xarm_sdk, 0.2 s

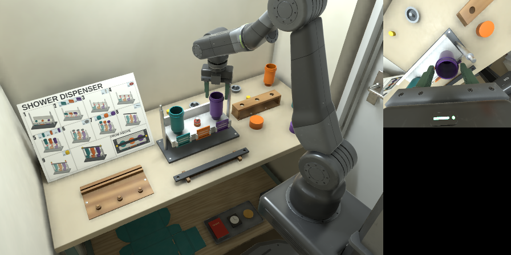R 541 26 197, -1 0 -100, -70 -72 1, 62. Base. Camera -230 614 907, 63 -39 -67, -54 -84 -3
arm.set_servo_cartesian([540.7, 26.3, 196.8, 179.7, 0.2, -44.3])
arm.set_gripper_position(482)
base.move(0.0, 0.0, 0.0)

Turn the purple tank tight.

arm.set_servo_cartesian([540.8, 26.4, 196.6, 180.0, -0.2, -18.3])
base.move(-0.1, -0.2, 0.0)
